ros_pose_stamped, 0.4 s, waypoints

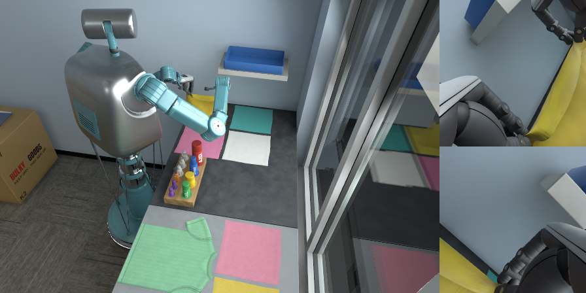R 555 -194 224, 21 13 -97, 83 49 25, 0, tips 16 29 124, 21 43 123, 6 42 123. L 452 -32 225, 24 0 -97, -97 -1 -24, 0, tips 16 -32 123, 21 -44 123, 4 -43 124. Base. Camera -591 -1135 1193, 56 47 -68, 66 -75 2
right_pose: {position: {x: 0.5553, y: -0.1944, z: 0.2243}, orientation: {x: 0.491, y: 0.862, z: 0.108, w: 0.063}}
right_gripper: {position: 0.0000}
right_thumb: {thumb_x: 0.0156, thumb_y: 0.0292, thumb_z: 0.1238}
right_index: {index_x: 0.0209, index_y: 0.0429, index_z: 0.1229}
right_middle: {middle_x: 0.0061, middle_y: 0.0415, middle_z: 0.1227}
left_pose: {position: {x: 0.4519, y: -0.0324, z: 0.2245}, orientation: {x: -0.707, y: 0.697, z: -0.084, w: 0.086}}
left_gripper: {position: 0.0000}
left_thumb: {thumb_x: 0.0162, thumb_y: -0.0319, thumb_z: 0.1233}
left_index: {index_x: 0.0211, index_y: -0.0436, index_z: 0.1233}
left_middle: {middle_x: 0.0039, middle_y: -0.0430, middle_z: 0.1237}
base: {forward: 0.0000, left: 0.0000, turn_left: 0.000}

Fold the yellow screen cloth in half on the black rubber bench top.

right_pose: {position: {x: 0.5638, y: -0.1924, z: 0.2162}, orientation: {x: 0.492, y: 0.859, z: 0.120, w: 0.071}}
right_thumb: {thumb_x: 0.0175, thumb_y: 0.0553, thumb_z: 0.1142}
right_index: {index_x: 0.0185, index_y: 0.0304, index_z: 0.1163}
right_middle: {middle_x: 0.0048, middle_y: 0.0376, middle_z: 0.1203}
left_pose: {position: {x: 0.4602, y: -0.0301, z: 0.2169}, orientation: {x: -0.703, y: 0.699, z: -0.093, w: 0.098}}
left_thumb: {thumb_x: 0.0179, thumb_y: -0.0549, thumb_z: 0.1145}
left_index: {index_x: 0.0181, index_y: -0.0290, index_z: 0.1156}
left_middle: {middle_x: 0.0047, middle_y: -0.0379, middle_z: 0.1205}
base: {forward: 0.0001, left: 0.0000, turn_left: 0.000}
